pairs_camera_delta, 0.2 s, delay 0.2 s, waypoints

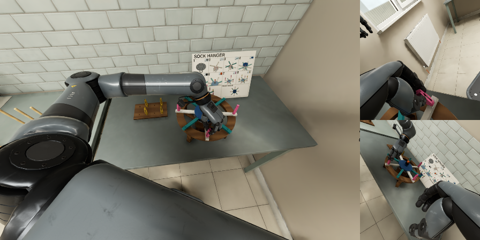R 521 65 314, 0 58 82, -53 -69 49, 38, tips 17 20 124, 26 74 124, 6 74 124, -13 40 67. L 131 44 545, 3 66 75, -78 -46 43, 0, tips 16 -38 122, 25 -59 125, 6 -51 122, -14 -43 56. Base. Camera 1444, 0 -58 -81

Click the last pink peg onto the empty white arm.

R: position x=-1 y=+0 z=-1 rotation rx=-0.1 ry=-0.2 rz=-0.4 grip=+1 thumb thumb_x=+0 thumb_y=-1 thumb_z=+0 index index_x=+0 index_y=+0 index_z=+0 middle middle_x=+0 middle_y=+0 middle_z=+0 ring ring_x=+0 ring_y=+0 ring_z=+0 | L: position x=+1 y=-2 z=-3 rotation rx=+0.1 ry=+0.1 rz=+0.0 thumb thumb_x=+3 thumb_y=-15 thumb_z=-6 index index_x=-1 index_y=+15 index_z=-6 middle middle_x=+0 middle_y=+5 middle_z=-3 ring ring_x=+0 ring_y=+0 ring_z=+0
